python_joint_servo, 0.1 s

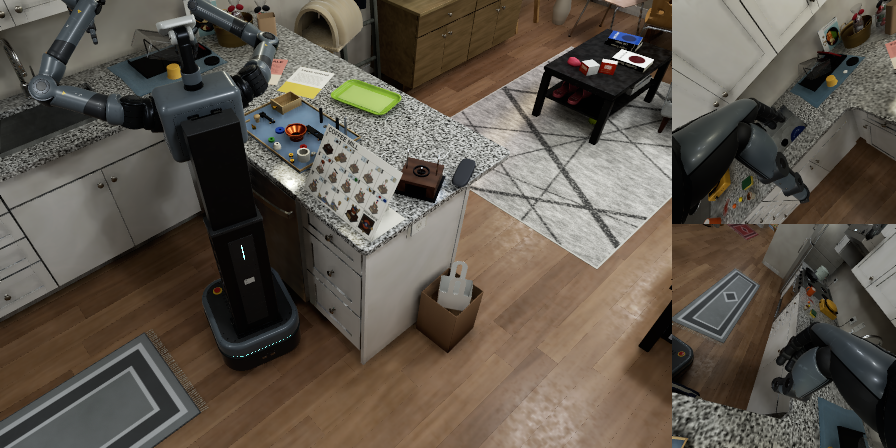R joints 74 51 -46 83 111 -85 -45, 613 -99 373, 0 0 -100, -5 100 0, 19, tips 16 29 124, 25 65 125, 6 65 124, -14 65 121. L joints 82 82 -36 110 87 -98 47, 547 256 583, 0 0 -100, -100 0 0, 96, tips 17 13 122, 29 -106 123, 6 -107 125, -18 -107 121. Torso joints 841. Base. Camera -1622 251 1494, 63 -30 -71, -44 -90 -2
right.servo_j([1.293, 0.892, -0.802, 1.440, 1.935, -1.478, -0.787])
right.gripper.move(0.019)
right.move_thumb(0.016, 0.029, 0.124)
right.move_index(0.025, 0.065, 0.125)
right.move_middle(0.006, 0.065, 0.124)
right.move_ring(-0.014, 0.065, 0.121)
left.servo_j([1.431, 1.430, -0.631, 1.920, 1.527, -1.702, 0.827])
left.gripper.move(0.096)
left.move_thumb(0.017, 0.013, 0.122)
left.move_index(0.029, -0.106, 0.123)
left.move_middle(0.006, -0.107, 0.125)
left.move_ring(-0.018, -0.107, 0.121)
torso.move(0.841)
base.move(0.000, 0.000, 0.000)

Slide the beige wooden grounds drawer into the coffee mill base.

right.servo_j([1.293, 0.893, -0.802, 1.442, 1.936, -1.478, -0.786])
right.gripper.move(0.020)
right.move_ring(-0.015, 0.066, 0.121)
left.servo_j([1.430, 1.430, -0.630, 1.921, 1.527, -1.702, 0.827])
base.move(0.003, 0.000, -0.003)
